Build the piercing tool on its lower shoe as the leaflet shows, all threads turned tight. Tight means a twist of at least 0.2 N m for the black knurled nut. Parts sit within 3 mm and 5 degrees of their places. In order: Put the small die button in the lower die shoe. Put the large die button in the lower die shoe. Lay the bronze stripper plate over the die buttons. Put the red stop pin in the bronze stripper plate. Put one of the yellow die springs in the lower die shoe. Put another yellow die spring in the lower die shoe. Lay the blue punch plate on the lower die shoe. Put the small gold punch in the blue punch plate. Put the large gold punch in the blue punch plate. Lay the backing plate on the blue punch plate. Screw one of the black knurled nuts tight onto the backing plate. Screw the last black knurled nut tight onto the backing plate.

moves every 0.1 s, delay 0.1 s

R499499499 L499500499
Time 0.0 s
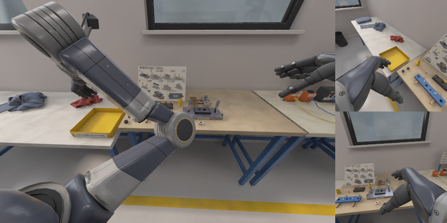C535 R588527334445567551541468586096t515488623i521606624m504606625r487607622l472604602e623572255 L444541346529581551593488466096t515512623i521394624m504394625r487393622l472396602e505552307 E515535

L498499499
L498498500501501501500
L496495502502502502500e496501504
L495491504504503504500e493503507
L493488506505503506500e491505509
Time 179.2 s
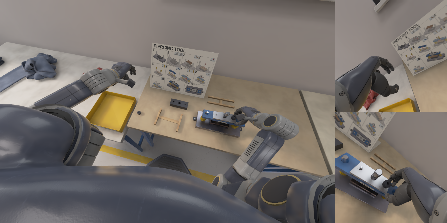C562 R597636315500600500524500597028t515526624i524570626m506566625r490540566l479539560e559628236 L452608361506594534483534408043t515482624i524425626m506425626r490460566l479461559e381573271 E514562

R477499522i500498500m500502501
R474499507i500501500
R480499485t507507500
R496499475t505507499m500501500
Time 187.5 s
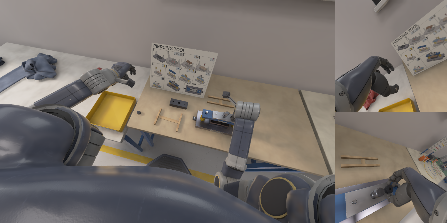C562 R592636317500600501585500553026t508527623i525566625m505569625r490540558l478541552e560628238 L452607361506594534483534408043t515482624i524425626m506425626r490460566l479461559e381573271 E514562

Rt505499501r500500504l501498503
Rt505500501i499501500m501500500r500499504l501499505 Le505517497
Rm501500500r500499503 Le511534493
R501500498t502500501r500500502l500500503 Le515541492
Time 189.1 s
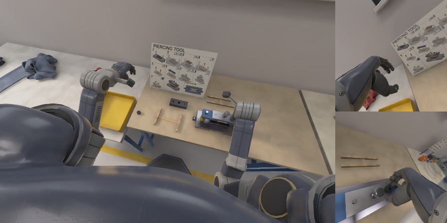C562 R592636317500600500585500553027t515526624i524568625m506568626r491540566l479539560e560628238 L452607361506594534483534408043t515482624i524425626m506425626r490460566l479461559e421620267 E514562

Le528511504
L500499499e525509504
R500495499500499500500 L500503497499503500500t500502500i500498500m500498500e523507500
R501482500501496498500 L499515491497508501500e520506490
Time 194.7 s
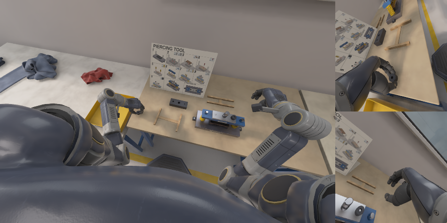C562 R603607324510594533528466590027t515526624i524568625m506568626r491540566l479539560e566627241 L451667340500600500404500472018t515472624i524439625m506439625r490458556l478458551e446627265 E514562

hold
Le509500504
hold
Le508500504
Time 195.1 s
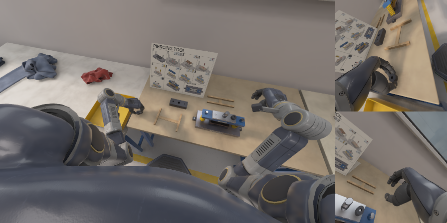C562 R603607324510594533528466590027t515526624i524568625m506568626r491540566l479539560e566627241 L451667340500600500404500472018t515472624i524439625m506439625r490458556l478458551e450628267 E514562

Le509500505
hold
Le508499504
Le510499506
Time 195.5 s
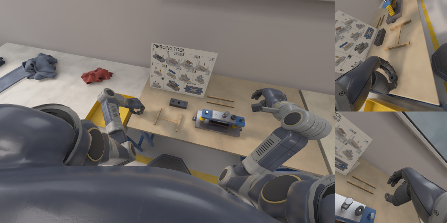C562 R603607324510594533528466590027t515526624i524568625m506568626r491540566l479539560e566627241 L450667340500600500404500472018t515472624i524439625m506439625r490458556l478458551e453627268 E514562

Le510499505
Le509499505
Le510499506
Le511499507
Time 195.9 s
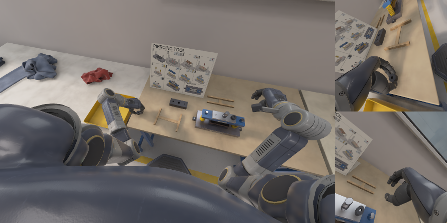C562 R603607324510594533528466590027t515526624i524568625m506568626r491540566l479539560e566627241 L450667340500600500404500472018t515472624i524439625m506439625r490458556l478458551e458627270 E514562

Le512498507
R500499498 L501498499e512497507
R508495491500503500500 L504486498501498499500e509498503
R519490482500506500500 L508471497503496497500
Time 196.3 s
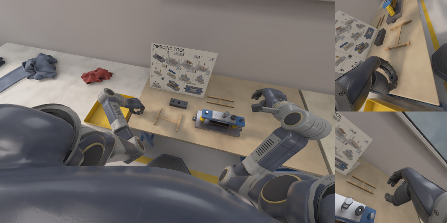C562 R604607322510594532530466589027t515526624i524568625m506568626r491540566l479539560e566627241 L451664340501600501404501471018t515472624i524439625m506439625r490458556l478458551e462626272 E514562

R529484473500511500500 L523462494505492495500
R536480467500515500500 L540461491508488493500
R539478464500518499500e522495505 L551466490509484491500
R539478464500519500500 L557471489509482489500
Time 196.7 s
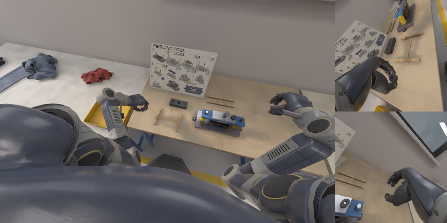C562 R619599309517594530547466581027t515526624i524568625m506568626r491540566l479539560e572625243 L466649338508599512411513456018t515472624i524439625m506439625r490458556l478458551e453628254 E514562

R536480467500517500500 L560476488507481487500
R533482472500514500500 L562479488505480487500
R524487479499510499500 L559481489503480489500
R515492486499505499500 L556482489502481490500
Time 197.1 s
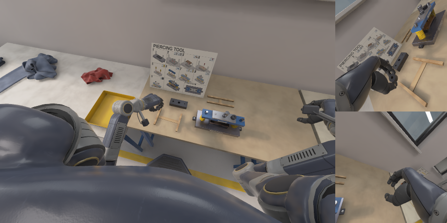C562 R633591297523594525563466569027t515526624i524568625m506568626r491540566l479539560e582622246 L493639334518596523431529434018t515472624i524439625m506439625r490458556l478458551e436623240 E514562

R509495491500502500500 L554482490500481492500
R505496494500502500500 L553482490497482493500
R502497496 L553482491495481495500
L556482492493480497500
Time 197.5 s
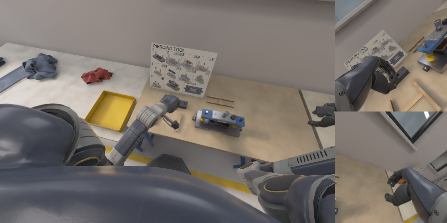C562 R636590295524594524565466567027t515526624i524568625m506568626r491540566l479539560e584621247 L516632330520595525454531417018t515472624i524439625m506439625r490458556l478458551e441626249 E514562

R500499499 L559479493491479499500
L560479492490479501500
L561480491489480503500
L562482491488482505500
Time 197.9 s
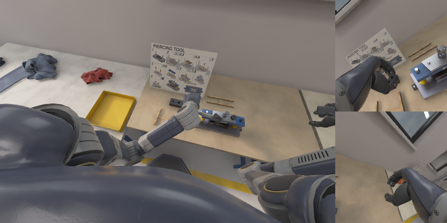C562 R636590294524594524565466568027t515526624i524568625m506568626r491540566l479539560e584621246 L543624326513598516482518403018t515472624i524439625m506439625r490458556l478458551e470625273 E514562

L562486491488484506500
L553497492490487506500
L542509493493490505500
L524518496495493503500
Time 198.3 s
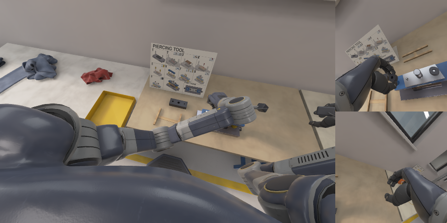C562 R636590294524594524565466568027t515526624i524568625m506568626r491540566l479539560e584621246 L565623323501600503502503400018t515472624i524439625m506439625r490458556l478458551e497610281 E514562

L508521498
L500517500
L498511500500500499500
hold
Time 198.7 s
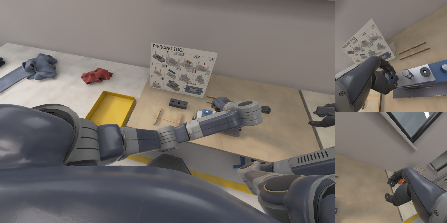C562 R636590294524594524565466568027t515526624i524568625m506568626r491540566l479539560e584621246 L568630322500600501505501400018t515472624i524439625m506439625r490458556l478458551e498609280 E514562

hold
hold
hold
hold
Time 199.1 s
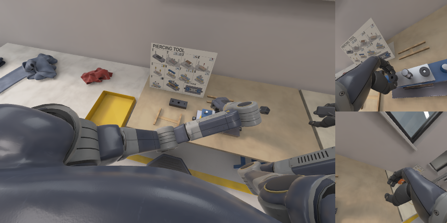C562 R636590294524594524565466568027t515526624i524568625m506568626r491540566l479539560e584621246 L568631322501600501505501400018t515472624i524439625m506439625r490458556l478458551e498609280 E514562

hold
R497499499
R496499500 L498500500
hold
R498499499 L498499499
L498498499
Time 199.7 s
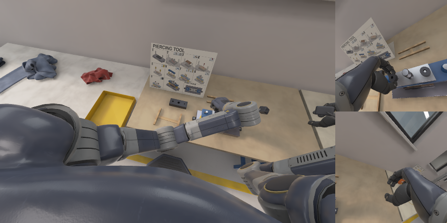C562 R635590295524594524565466568027t515526624i524568625m506568626r491540566l479539560e584621246 L568631323501600501505501400018t515472624i524439625m506439625r490458556l478458551e497610280 E514562

hold
L499500500
L499502501
L499504501499500500500
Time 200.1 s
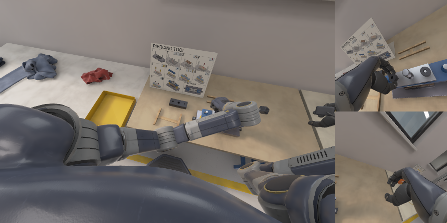C562 R635590294524594524565466568027t515526624i524568625m506568626r491540566l479539560e584621246 L568631323500600501505501400018t515472624i524439625m506439625r490458556l478458551e497610280 E514562

L499506501
L499506501
L499505501500500500500
L499504500
